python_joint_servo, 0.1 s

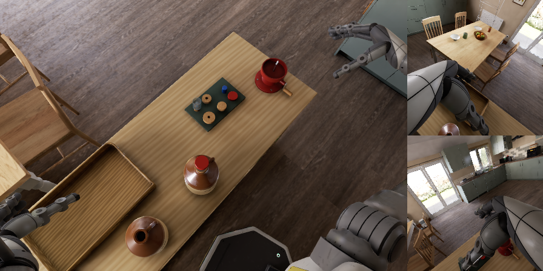R joints -44 60 93 117 -91 77 -111, 297 -595 599, 74 34 -58, 44 -89 5, 104, tips 9 -10 133, 25 112 135, 7 113 135, -11 113 131. L joints 90 52 -41 94 -106 90 -66, 648 48 633, 22 -70 -68, -78 -54 30, 104, tips 9 10 133, 25 -112 135, 7 -113 135, -11 -113 131. Torso joints 825. Camera 369 -45 1135, 17 -32 -93, -86 -51 2
right.servo_j([-0.767, 1.046, 1.625, 2.044, -1.585, 1.338, -1.944])
right.gripper.move(0.104)
right.move_thumb(0.009, -0.010, 0.133)
right.move_index(0.025, 0.112, 0.135)
right.move_middle(0.007, 0.113, 0.135)
right.move_ring(-0.011, 0.113, 0.131)
left.servo_j([1.571, 0.910, -0.720, 1.635, -1.854, 1.579, -1.153])
left.gripper.move(0.104)
left.move_thumb(0.009, 0.010, 0.133)
left.move_index(0.025, -0.112, 0.135)
left.move_middle(0.007, -0.113, 0.135)
left.move_ring(-0.011, -0.113, 0.131)
torso.move(0.825)

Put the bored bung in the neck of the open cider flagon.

right.servo_j([-0.767, 1.046, 1.625, 2.043, -1.585, 1.339, -1.944])
right.gripper.move(0.102)
right.move_index(0.023, 0.112, 0.135)
right.move_middle(0.006, 0.098, 0.133)
right.move_ring(-0.012, 0.105, 0.132)
